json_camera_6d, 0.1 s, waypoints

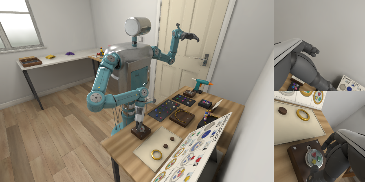R 21 232 806, 0 87 49, -23 48 -85, 31, tips 16 15 108, 16 78 108, 7 44 74. L 418 -407 1007, -26 67 -70, -96 -12 24, 96, tips 15 12 123, 21 -106 124, 4 -106 125. Base. Camera 636, 0 -87 -49
{"right": {"position": [0.021, 0.232, 0.806], "rotation": [0.974, 0.113, -0.198, -0.228, 0.482, -0.846], "gripper": 0.031, "thumb": [0.016, 0.015, 0.108], "index": [0.016, 0.078, 0.108], "middle": [0.007, 0.044, 0.074]}, "left": {"position": [0.418, -0.407, 1.007], "rotation": [-0.078, -0.737, -0.672, -0.963, -0.118, 0.241], "gripper": 0.096, "thumb": [0.015, 0.012, 0.123], "index": [0.021, -0.106, 0.124], "middle": [0.004, -0.106, 0.125]}, "base": [0.000, 0.000, 0.000]}

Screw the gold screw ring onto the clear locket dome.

{"right": {"position": [0.021, 0.222, 0.801], "rotation": [0.974, 0.115, -0.198, -0.229, 0.475, -0.850], "gripper": 0.031, "thumb": [0.016, 0.015, 0.108], "index": [0.016, 0.079, 0.108], "middle": [0.006, 0.044, 0.074]}, "left": {"position": [0.418, -0.407, 1.007], "rotation": [-0.080, -0.737, -0.671, -0.964, -0.115, 0.241], "gripper": 0.096, "thumb": [0.015, 0.012, 0.123], "index": [0.021, -0.106, 0.124], "middle": [0.004, -0.106, 0.125]}, "base": [0.000, 0.000, 0.001]}
